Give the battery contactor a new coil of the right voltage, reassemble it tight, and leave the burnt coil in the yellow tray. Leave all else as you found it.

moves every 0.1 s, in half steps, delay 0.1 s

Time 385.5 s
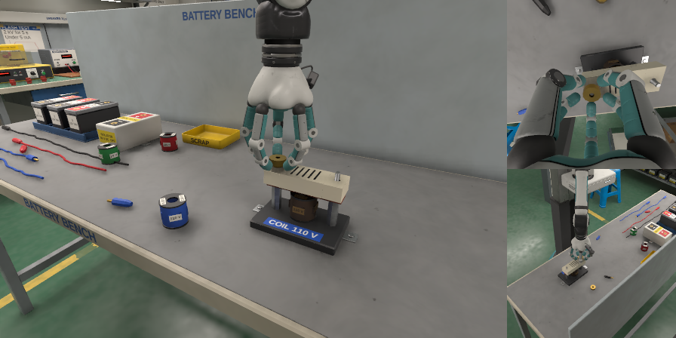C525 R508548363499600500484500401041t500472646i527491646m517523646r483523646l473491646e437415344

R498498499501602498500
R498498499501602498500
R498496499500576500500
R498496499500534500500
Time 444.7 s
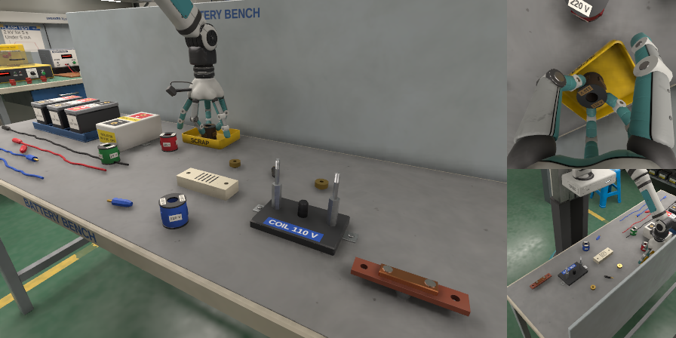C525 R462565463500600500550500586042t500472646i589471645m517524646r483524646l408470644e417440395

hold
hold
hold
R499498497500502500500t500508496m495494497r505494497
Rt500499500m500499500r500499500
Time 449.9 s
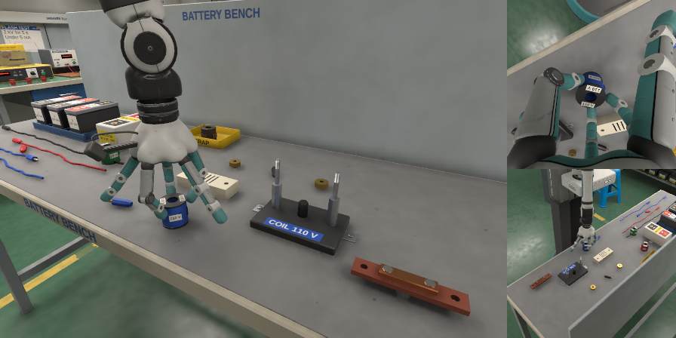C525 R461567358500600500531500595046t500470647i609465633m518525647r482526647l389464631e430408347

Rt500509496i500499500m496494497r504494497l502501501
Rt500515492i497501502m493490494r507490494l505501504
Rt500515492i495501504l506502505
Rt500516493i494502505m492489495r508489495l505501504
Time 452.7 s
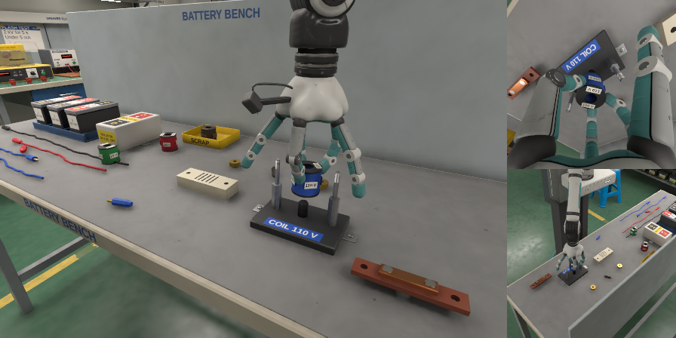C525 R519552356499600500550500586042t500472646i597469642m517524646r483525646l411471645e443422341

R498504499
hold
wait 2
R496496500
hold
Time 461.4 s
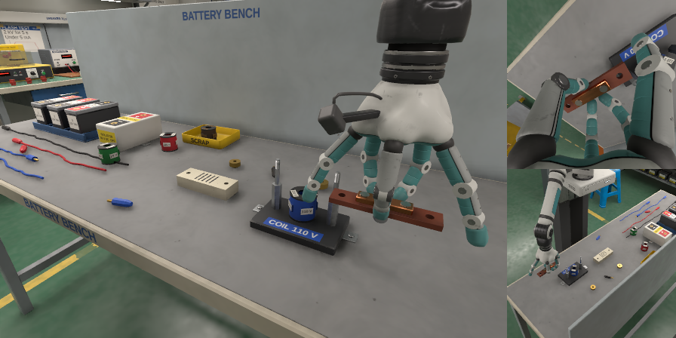C525 R538547329501600499550500587026t500479646i589471645m512517645r488517645l407470643e451433327

R450448571
R448456574l502501501
R448464574
R452480567502502501500
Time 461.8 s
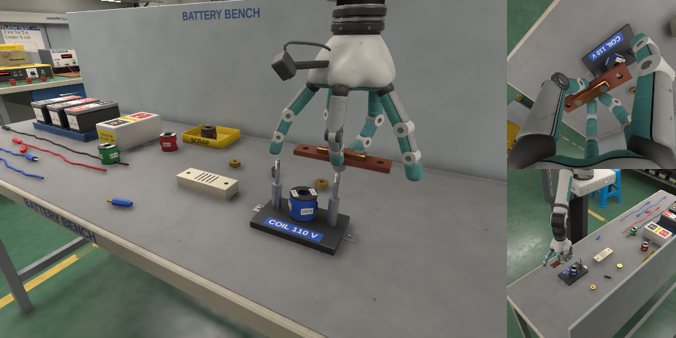C525 R527537345501600499550500587026t500479646i589471645m512517645r488517645l408471644e443419334

R457496557m497488495r503489495l502500501
R472516537
R485532519
R492536507
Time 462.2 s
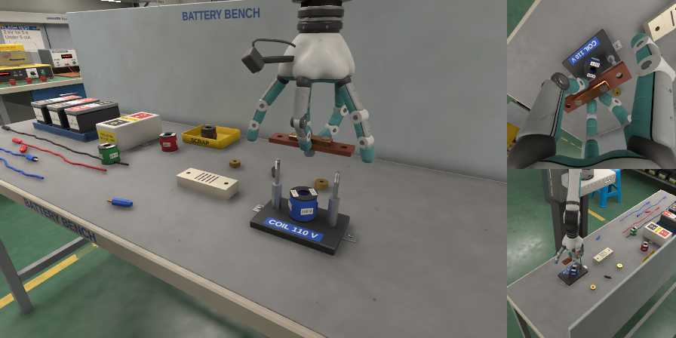C525 R520538356500600500551500586026t500479646i589471645m512517646r488517645l410471645e438415339

R497528501
R498514499
R496504498
Rt500515492m497487494r502489495
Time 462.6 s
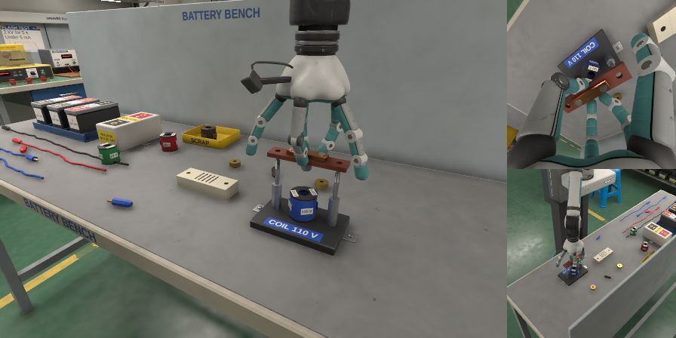C525 R519544357500600500551500586026t500479646i589471645m512517646r488517645l410471645e441418340

R498498499
hold
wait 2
R497498501
R497502501
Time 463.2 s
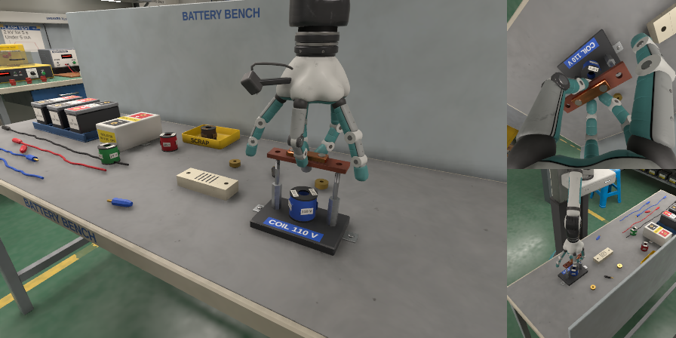C525 R519544357500600500551500586026t500478646i589471645m512517646r488517645l410471645e441418340

R497506501
R497508501
R498508499m498487494r501488495
R498508499
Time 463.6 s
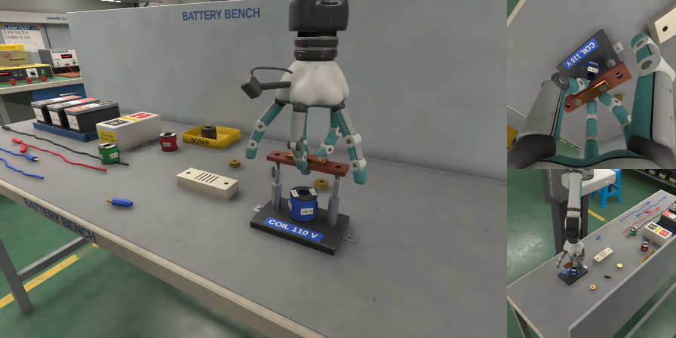C525 R519546357500600500551500586026t500478646i589471645m512517646r488517645l410471645e441419341

R498508499
R497508501
R496508500
R496510498
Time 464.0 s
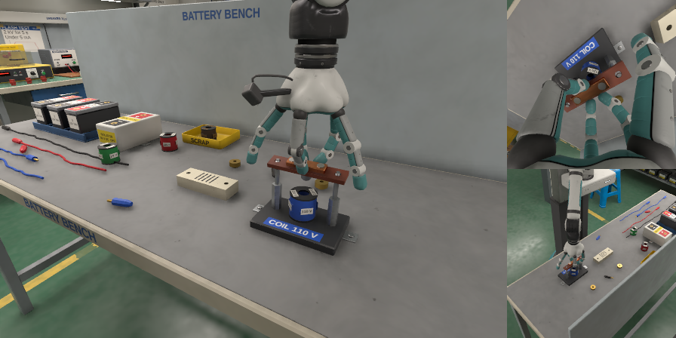C525 R520548357500600500551500586023t500480645i589471645m512515645r487515645l410471645e442420341

R496510498r502491496
R496510498
R496514498
R498498499
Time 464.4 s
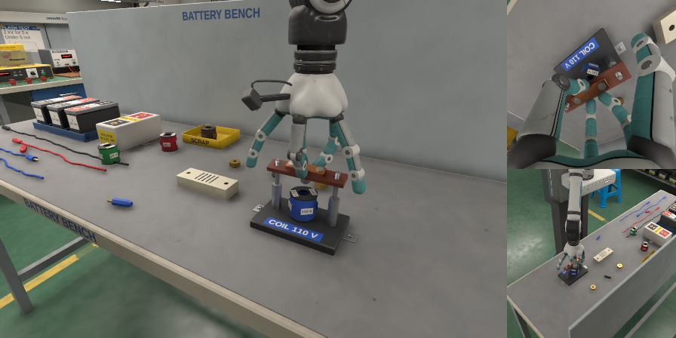C525 R519550357500600500551500586023t500481645i589471645m512515645r488515645l410471645e443421341

hold
hold
hold
hold
hold
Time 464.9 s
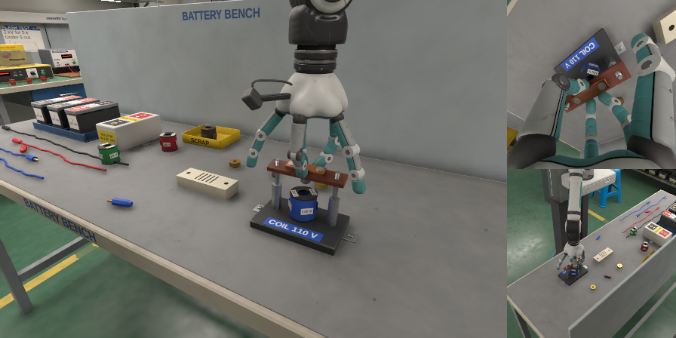C525 R520549357500600500551500586023t500481645i589471645m512515645r488515645l410471645e443421341

R496484498
R496470498
R496468498m497489495r503491496
R498474499
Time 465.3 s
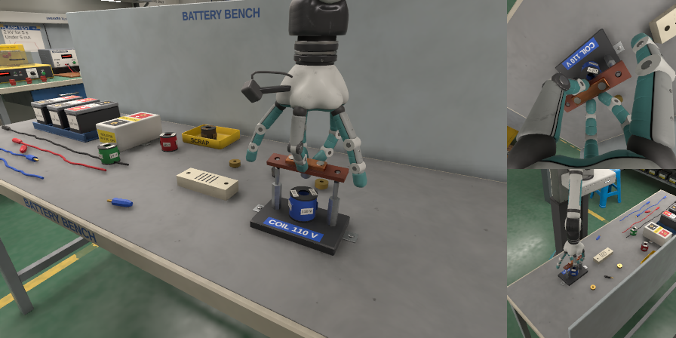C525 R519546357500600500551500586023t500480645i589471645m512515645r488515645l410471645e442419341

R500484500
hold
hold
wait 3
R497498501495500502500
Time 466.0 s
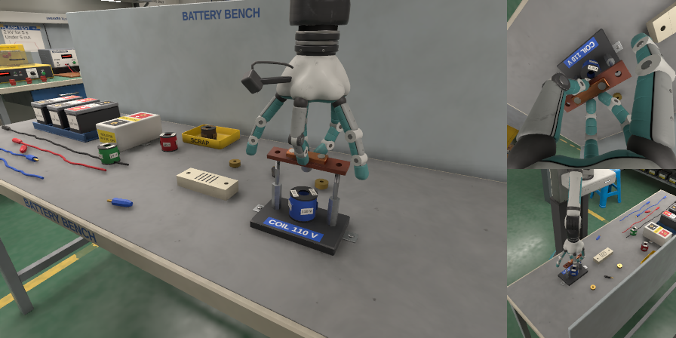C525 R520544357500600500551500586023t500480645i589471645m512515645r488515645l410471645e441418340

R499498502488500505500
R499496502485502508500
R499496502485502508500
R499498502486500506500
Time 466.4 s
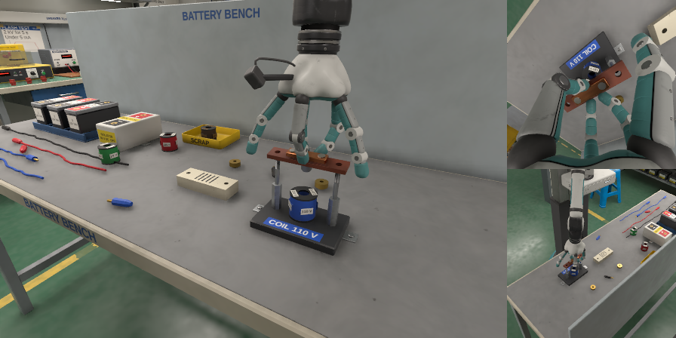C525 R520544357496600493551508586023t500480645i589471645m512515645r488515645l410471645e442420343

R499498502488500505500
hold
R498498499m496490495r504492496
R497498501500500500500
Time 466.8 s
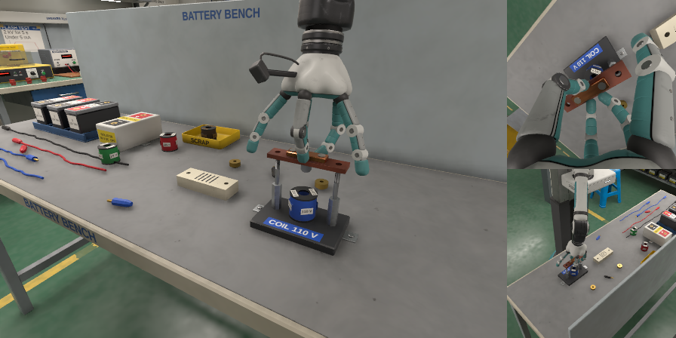C525 R520544357492599485551517584023t500480645i589471645m512515645r488515645l410471645e444423345

R497498501
hold
hold
R496500498
R496504498
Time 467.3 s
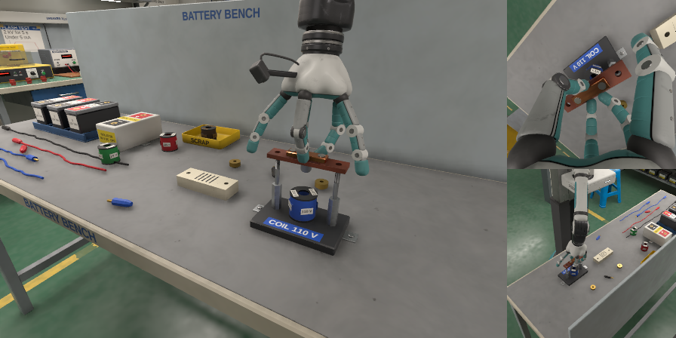C525 R520544358492599485551517584023t500481645i589471645m512515645r489516645l410471645e444424345

R498508499
R498508499
R498508499
R497508501
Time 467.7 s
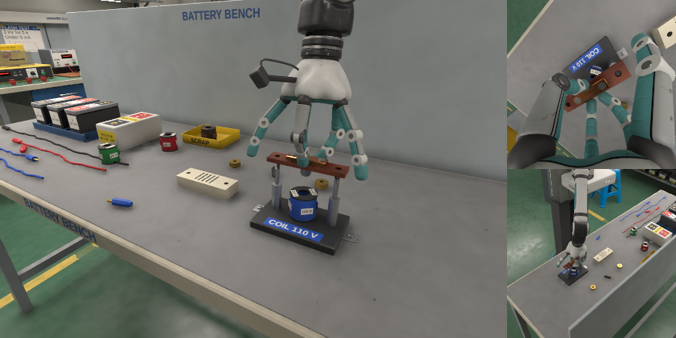C525 R520546357492599485551517584023t500481645i589471645m512515645r489516645l410471645e444425346

R497508501
R498508499
R498508499r503491495
R498508499
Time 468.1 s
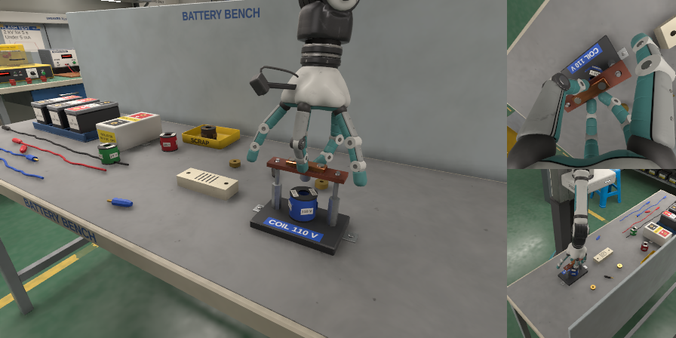C525 R520549358492599485551517584023t500481645i589471645m512515645r489516645l410471645e445426346

R498508499
R496508498
R497508501
R497508501
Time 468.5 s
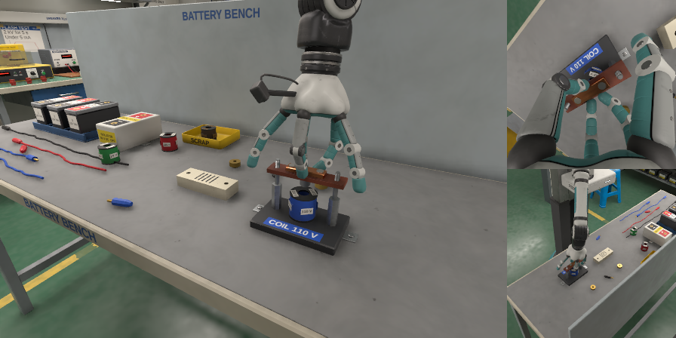C525 R520551357492598485551517584023t500481645i589471645m512515645r489516645l410471645e446428346

R498508499
R498508499
R496508498
R496508500
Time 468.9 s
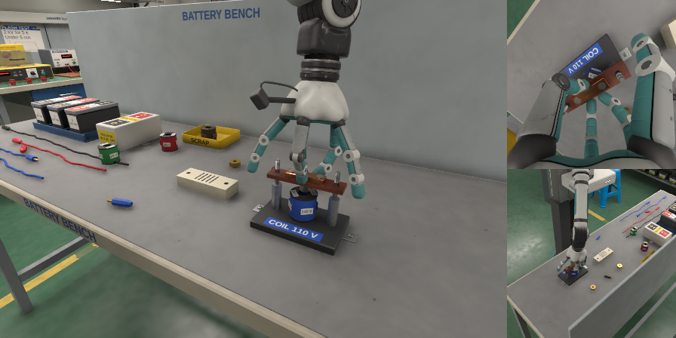C525 R520554358492599485551517584023t500481645i589471645m512515645r489516645l410471645e447429346

R498508499
R498508499
R498508499m495491495
R497506501
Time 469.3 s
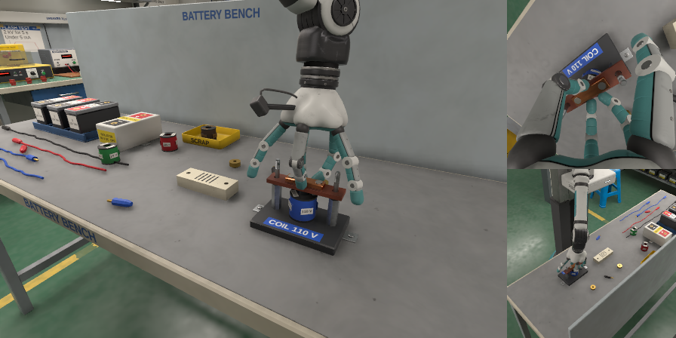C525 R520556357492598485551517584023t500481645i589471645m512515645r489516645l410471645e448431346

R497504501
hold
hold
R498500499t500507496m497494497r502495497
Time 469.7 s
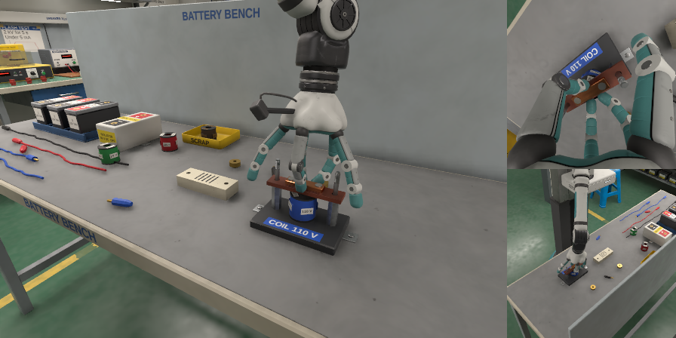C525 R520557358492598485551517584023t500481645i589471645m511515645r488516645l410471645e448431347

R498500499500502500500t500501500m500499500r500499500
Rt500499500m500501500r500501500
R496498498500498500500m501501500r499501500
R496496498t500499500
R498490499t500499500m501501500r499501500
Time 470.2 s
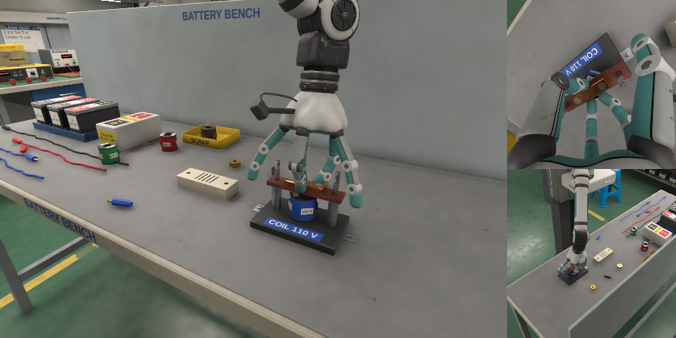C525 R520557358492598484551518584026t500479645i589471645m512517646r488517645l410471645e448431347

R498470499t500495500i502499499m503504500r497503500l498500499
R498450499t500490500i511496494m506508500r495507500l488496493
R496430498t500487501i513496492m508510501r493510501l484495490
R493422501503500499500t500487501i516495490m508511501r492511501l484495489
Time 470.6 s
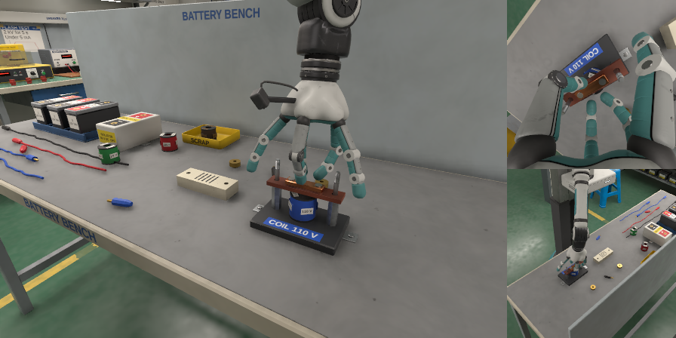C525 R520552358492598484550517585035t500474645i592470643m515520646r485520645l407470644e446428346

R477434513504500497500t500488501m508511501r492511501l489496491
R459452526504500497500t500488501i508497495m507510500r492511501l492497493
R436472541505500498500t500488500i507498495m507510500r492510500l495498495
R418490554505500498500t500491500m506508500r494508500
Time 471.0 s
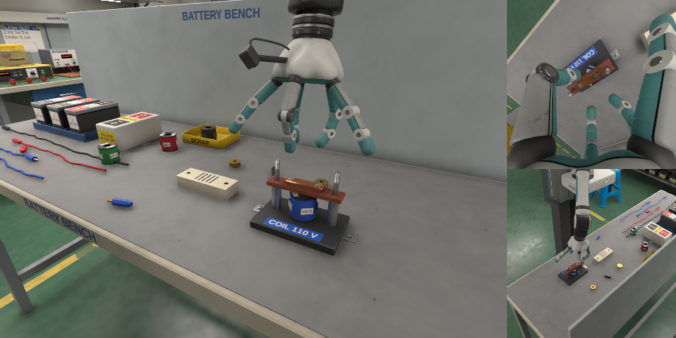C525 R515538361494599487551515585067t500458647i608465634m524533647r476533647l391464632e439417346

R409508559505500498500i503499497l498500499
R409518559506500497500
R413528556506500497500
R415538555505500498500
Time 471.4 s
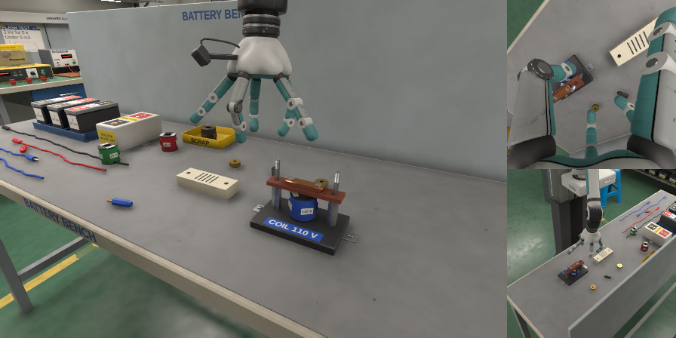C525 R497539373496600491551510586085t500449647i611464631m530541647r470540646l387463629e429408350

R420548551507500499500i503499497
R426558547507500499500
R438566538505500498500
R451568529506498497500
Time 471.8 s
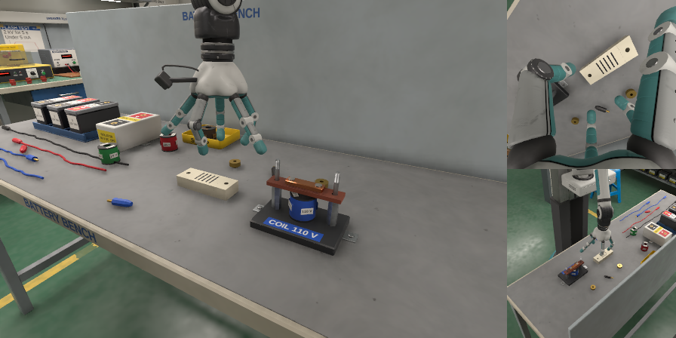C525 R479550385498600495551505586085t500449647i612464630m530541647r470541646l387464629e425408356

R471558517508498497500
R487544507
R496524500503500499500
R498508499503500499500
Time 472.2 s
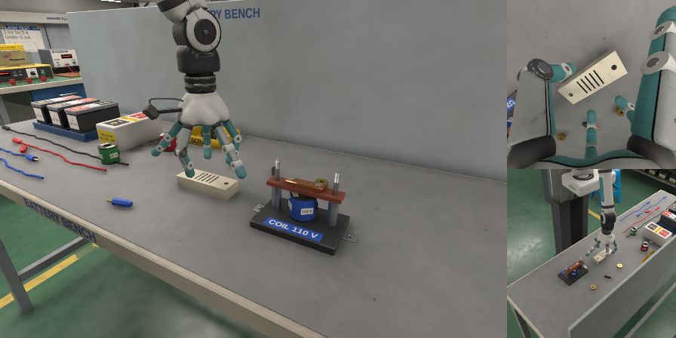C525 R472563390500600499550501586085t500449647i612464630m530541647r470541646l387464629e428413362

hold
hold
hold
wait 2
R501498498
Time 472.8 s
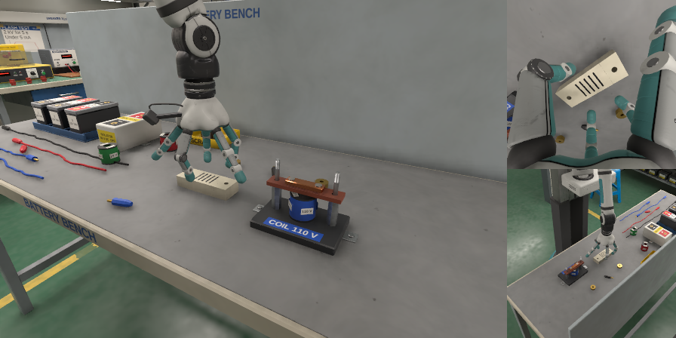C525 R472564390500600500550500586085t500449647i612464630m530541647r470541646l387464629e428414362

hold
R499500497
hold
R499498497
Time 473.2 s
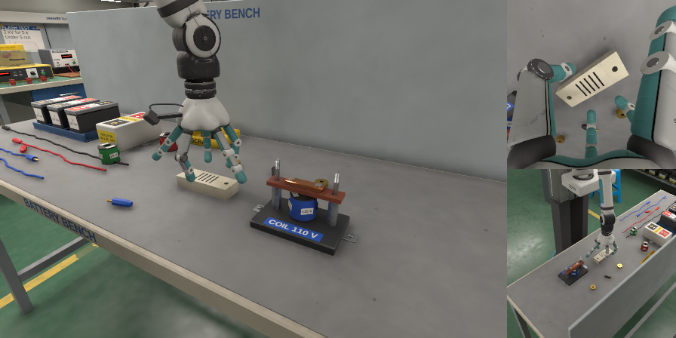C525 R472564390500600500550500586085t500449647i612464630m530541647r470541646l387464629e428414362

R499500497t500502500i501500499m499498500r501499500
R500510496t500505500m497496500r503496500
R498522495t500508500m495493500r505493500
R499528497t500510500m493491500r507491500
R499528497t500511500i502499498m493491500r507491500
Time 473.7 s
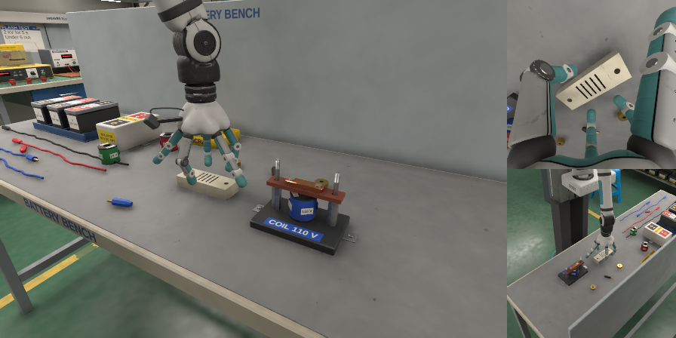C525 R472567389500600500550500586077t500454647i611464631m528538647r472538647l387464629e430415363

R499522497t500511500m493490500r507491500
R499516497t500511500m493490500r507491500
Rt500508500m495493500
R498502499t500503498i500500499m498498498r501498498
